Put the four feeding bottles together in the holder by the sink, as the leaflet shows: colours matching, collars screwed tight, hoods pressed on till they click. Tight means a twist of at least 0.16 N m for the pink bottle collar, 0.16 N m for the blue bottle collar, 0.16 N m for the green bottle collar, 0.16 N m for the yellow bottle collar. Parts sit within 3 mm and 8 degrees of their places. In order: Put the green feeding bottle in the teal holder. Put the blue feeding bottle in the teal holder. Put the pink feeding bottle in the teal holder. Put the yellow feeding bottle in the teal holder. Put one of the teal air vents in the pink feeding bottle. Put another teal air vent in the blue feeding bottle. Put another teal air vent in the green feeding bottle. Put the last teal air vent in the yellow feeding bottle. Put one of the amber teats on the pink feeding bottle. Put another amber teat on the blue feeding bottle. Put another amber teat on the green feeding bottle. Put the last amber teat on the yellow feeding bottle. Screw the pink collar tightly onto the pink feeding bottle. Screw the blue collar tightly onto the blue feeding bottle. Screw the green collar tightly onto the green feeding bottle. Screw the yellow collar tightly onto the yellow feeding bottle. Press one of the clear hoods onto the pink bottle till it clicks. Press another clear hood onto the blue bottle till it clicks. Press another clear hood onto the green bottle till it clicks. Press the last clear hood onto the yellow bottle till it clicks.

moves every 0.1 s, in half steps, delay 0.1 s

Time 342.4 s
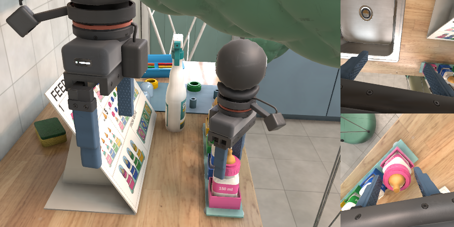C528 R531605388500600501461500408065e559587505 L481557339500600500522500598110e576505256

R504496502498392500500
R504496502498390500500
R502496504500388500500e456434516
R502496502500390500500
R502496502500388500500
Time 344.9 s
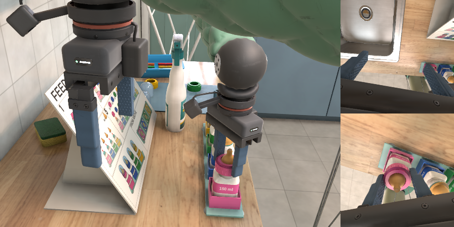C528 R530605388500600500454500589049e529527512 L481557339500600500522500598110e577505256

R504500502500518500490
R504502502500514500500
hold
hold
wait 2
R504500502500544498500
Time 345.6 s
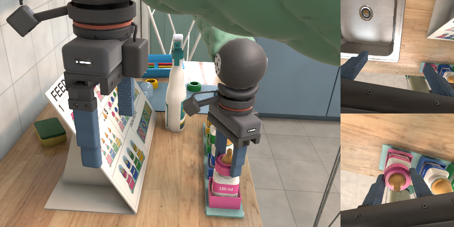C528 R530605388500600500461500592048e529528513 L481557339500600500522500598110e576505256

R504500502500586498500
R504500502500602500500
R504500502500602500500
R504500500500604500500
R504500500500602498500e516554496
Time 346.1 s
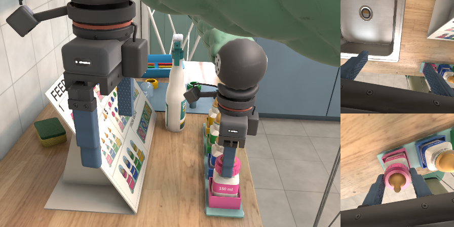C528 R530605388499600500538500593048e532537513 L481557339500600500522500598110e577505256

R504500500498602498500
R504500500498602500500
R504500500498602500500
R504500500498604500500e524560494
R504500500498602500500
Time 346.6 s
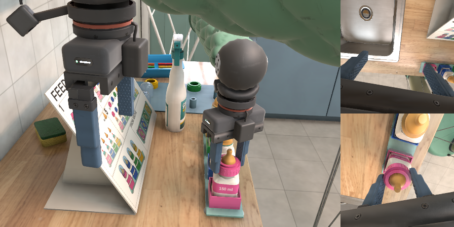C528 R530605388499600501597500524048e537550514 L481557339500600500522500598110e577505256

R504500500498604500500
R502500500498602498500
R502498500498606500500e532562486
R504498500498602500500
R504498500498604500500
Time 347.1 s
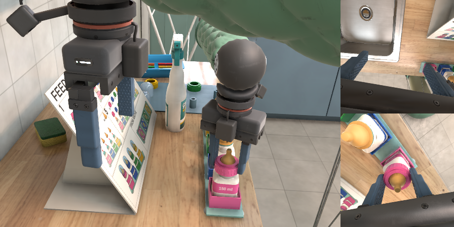C528 R530605388500600501575500434048e544565513 L481557339500600500522500598110e577505256

R502498500498602500500
R502498500498604500500e538562476
R502498500498602500500
R502498500500602502500
R502498500500602500500e544562466
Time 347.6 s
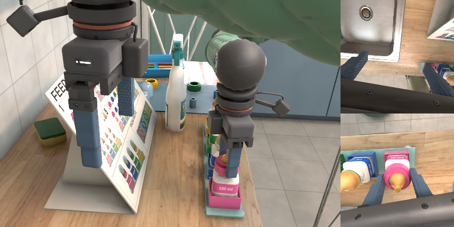C528 R531606388500600500491500400048e554580508 L481557339500600500522500598110e576505256

R502498500498598500516
R502498500498560502500e522528480
Re496492496
Re482476504
R502498502500492500500e476472506
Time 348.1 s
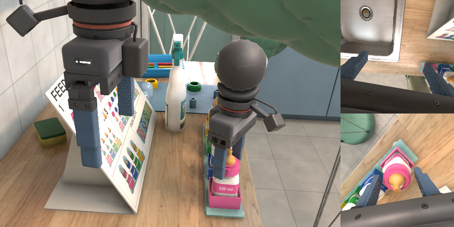C528 R531606388500600500440500420064e558586506 L481557339500600500522500598110e576505256

R502496502500452500500
R502496502500412500500
R502496502500394500500
R502496502500392498500
R502496502500390498500
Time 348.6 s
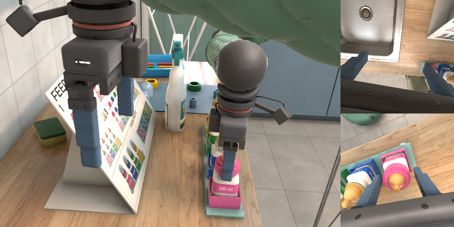C528 R530606388499600501501501400064e547570511 L481557339500600500522500598110e576505256

R504496502498392500500e466444506
R504496502498392500500
R502496502500392500500
R502496502500390500500
R504496500500390500500e476450496
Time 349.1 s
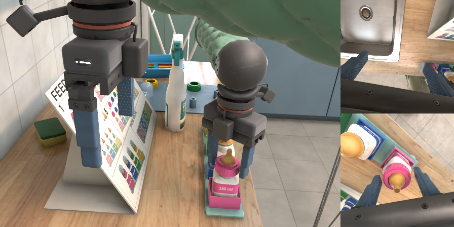C528 R530606388500600500590501457064e539554514 L481557339500600500522500598110e576505256

R502496502500388500500
R502496502500390498500
R504496502500390498500
R504496500500392500500
R502496502498390500500
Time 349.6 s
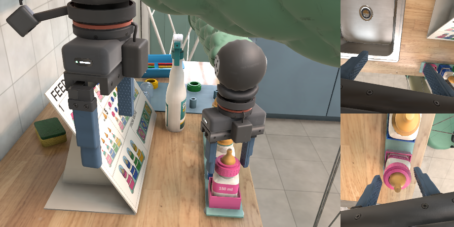C528 R531606388500600500588500547064e533540514 L481557339500600500522500598110e576505256

R502498502500388500500e488464490
R502498502500392500500
R504498502500390500500
R502496502500388500500
R502496502500394500500
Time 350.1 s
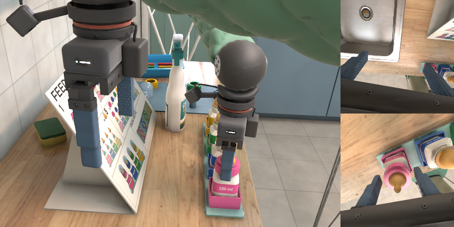C528 R531606388500600500506500600064e529528512 L481557339500600500522500598110e577505256

R502496500500422500500
R504496502500454500476
R504496502500478500500
R502498502500492500500
hold
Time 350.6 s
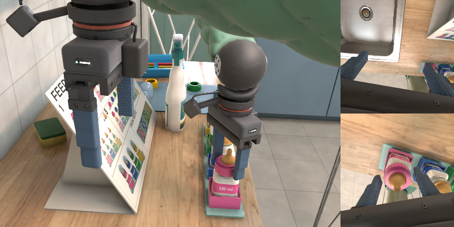C528 R530606388500600500456500590050e528524512 L481557339500600500522500598110e576505256

R504498500500502500500
R504500502500512500500
R504500502500520500500
R502500502500516500500
hold
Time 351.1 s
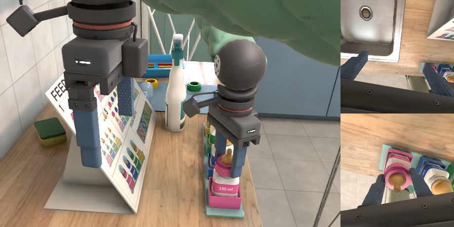C528 R530606388500600500463500593049e529525512 L481557339500600500522500598110e577505256

hold
R504500500500542500500
R504500500500584500500e510544500
R504500500500602500500
R504500502498602500500
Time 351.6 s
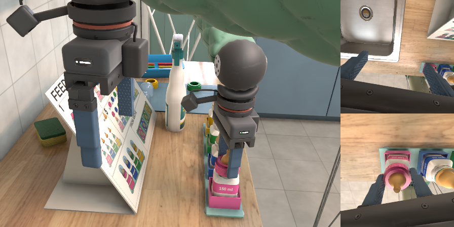C528 R530606388500600500503500600049e530530512 L481557339500600500522500598110e576505256

R504500502498602500500
R504500500500604500500
R502500500500604500500
R502500500498604500500
R502500502498604500500
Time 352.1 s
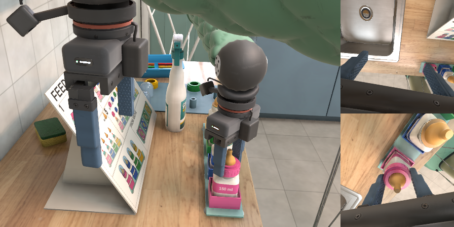C528 R530606388500600501583500556049e533541514 L481557339500600500522500598110e577505256

R504500502498602500500e522560496
R504500500500602500500
R504498500500600500500
R504498500500602500500
R504498500498604500500
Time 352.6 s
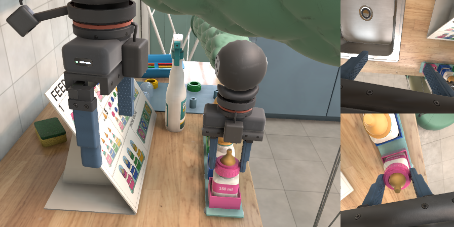C528 R530606388500600501590501457049e539554514 L481557339500600500522500598110e577505256

R502498500498604500500
R502498500498596500500e530558486
R504498500498574500500
R504498500498550500500
R502498500500540500500
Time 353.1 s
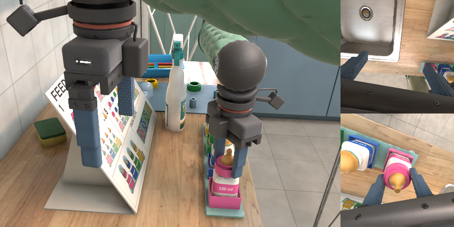C528 R530606388499600500539500408049e545566512 L481557339500600500522500598110e577505256

R502498500500538500500e498500492
R502498500498538500500e488482498
R502498500498540500500
R502498500498540500500
R502498500498538500500
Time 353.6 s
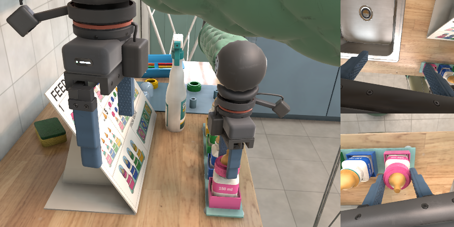C528 R530606388500600500502500400049e545567512 L481557339500600500522500598110e576505256

R502498500498528500500
R504498500498520500500
R504496502500494500500
R502496502
hold
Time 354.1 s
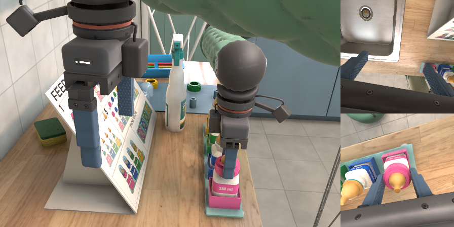C528 R530606388500600500494500400049e546568512 L481557339500600500522500598110e576505256

hold
hold
R502496502500500500517
hold
hold
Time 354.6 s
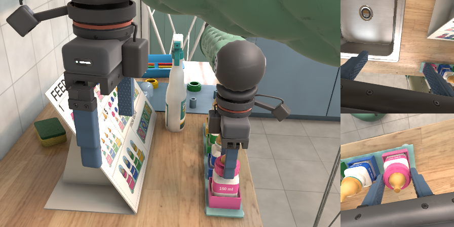C528 R530606388500600500494500400066e546568512 L481557339500600500522500598110e576505256

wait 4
R504498502
R504496504
R504496504
hold
hold
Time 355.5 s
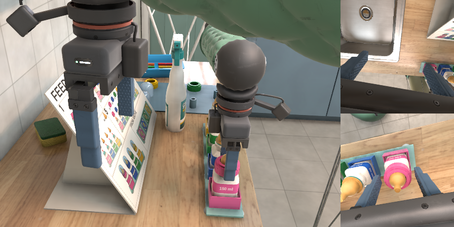C528 R530606388500600500494500400066e546568512 L481557339500600500522500598110e576505256

R504470500e474456496
R504440502e462432498
R502410510e454412504
R504400522e458408514
R506400544e462398538
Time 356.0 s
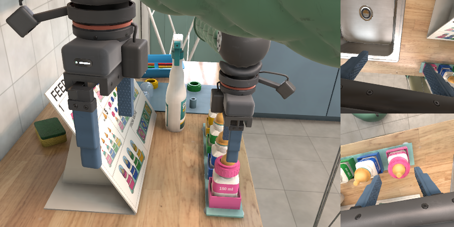C528 R531587391500600500494500400066e537550515 L481557339500600500522500598110e576505256

R508416568e476406562
R508438592500496500500e494432582
R508458606500490500500e512462592
R510478612500482498500e526486598
R508486616500476500500
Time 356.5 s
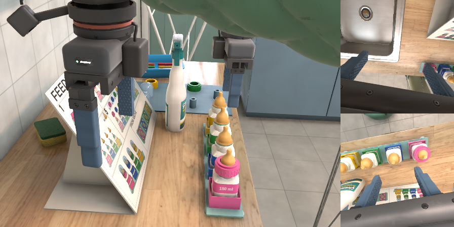C528 R532575414500600500502500400066e537534539 L481557340500600500522500598110e576505256

R510492614502470500500
R510492612502466500500
R510494610500464498500
R508494612500464498500
R504496606502464500500
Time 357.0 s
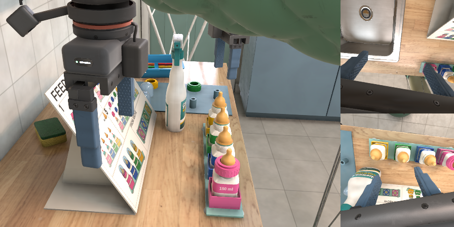C528 R534574444500600500532500405066e550529568 L481557339500600500522500598110e577505256

R500496602502462500500
R498498598500462500500
R494502596500462500500
R492504590500462500500
R488506590500462500500e556476560
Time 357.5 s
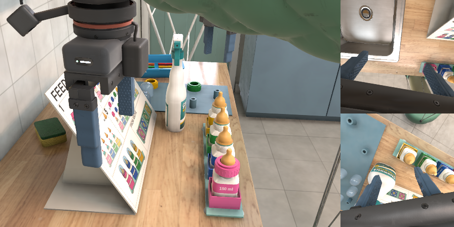C528 R532574470500600500563500422066e567524591 L481557339500600500522500598110e577505256

R484508588502462500500
R480510586502462500500
R476512584500462500500
R474514580500462500500
R468518578500462500500e542510528
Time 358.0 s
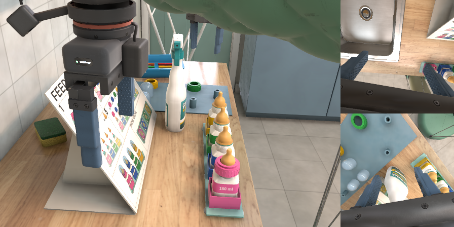C528 R525579494500600500588500453066e582520605 L481557339500600500522500598110e577505256

R462520576500462500500e536512522
R456524570500464500500
R452526568500462502500
R448530566500462502500
R444530564500462500500
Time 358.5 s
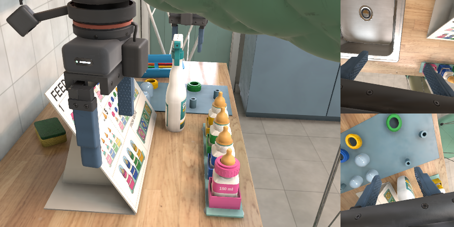C528 R513585511500600500598500483066e591521611 L481557339500600500522500598110e577505256

R438532564500462500500
R434534564500462502500
R428536560500462502500
R424536554502464502500e466504478
R412538546502464502500
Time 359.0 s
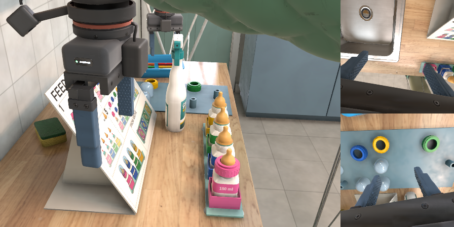C528 R494596527500600500598500518066e589522609 L481557339500600500522500598110e577505256

R406538532500466502500
R406542516500470502500
R412544504500474502500
R436546500500480502500
R464544500500488502500
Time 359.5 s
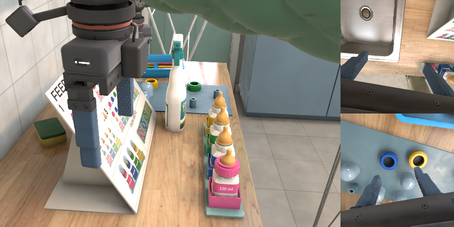C528 R469609531500600499590500544066e576526598 L481557339500600500522500598110e577505256

R486528500
hold
hold
hold
hold
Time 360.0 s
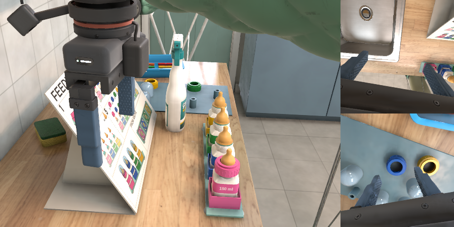C528 R468612531500600500589501545066e574528597 L482557339500600500522500598110e577505255

hold
R500500500
hold
hold
hold
R504514500
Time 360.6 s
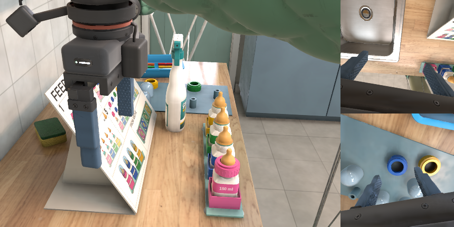C528 R468612531500600500589501545066e574528596 L481557339500600500522500598110e577505255

R502534500
R502548502502498500500
R502548502
R502544502500500500500
R502528502
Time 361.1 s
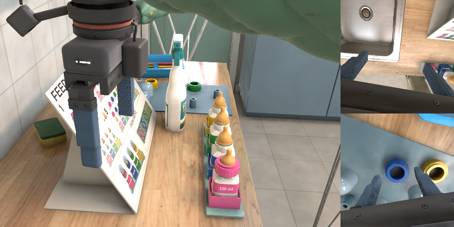C528 R468623531500600500589500545066e573534594 L481557339500600500522500598110e577505256

R504512502
R504504502
hold
hold
R502498500500500500474
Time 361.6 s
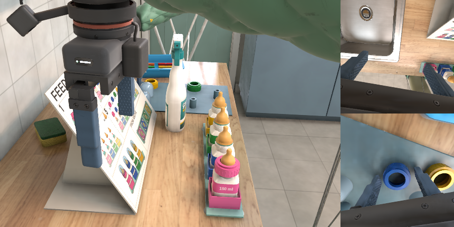C528 R468626531500600500589500545066e573535593 L481557339500600500522500598110e577505255

hold
hold
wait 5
R504496502
hold
hold
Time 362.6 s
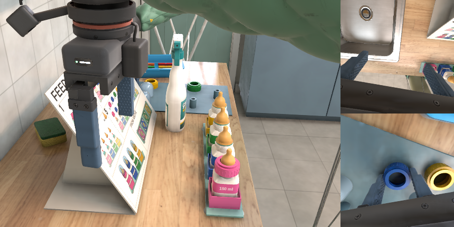C528 R468626531500600500589500545049e573535593 L481557339500600500522500598110e577505255

hold
R502472502
R502442502
R502414502
R504402500
R506394496500492500500e488452504
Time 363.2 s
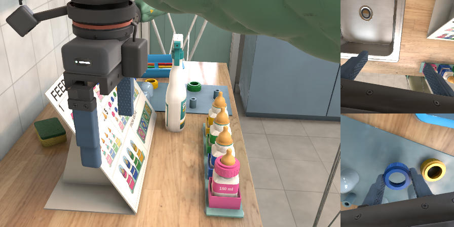C528 R468613531500600500589500545049e574528597 L481557339500600500522500598110e577505255

R508392488500484500500
R512396472500476498500
R520412454500472498500
R526424432500468500500
R532440420500464500500
